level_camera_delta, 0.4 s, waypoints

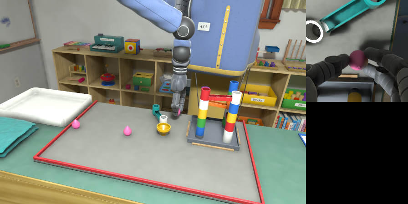R 123 481 895, 0 100 -1, 28 1 96, 22, tips 0 -23 176, 15 22 178, -15 21 178. Base. Camera 548, 1 44 90, 100 -3 0

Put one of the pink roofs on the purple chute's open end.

R512410496501500500485t500525489i500481492m500480492 B500500500
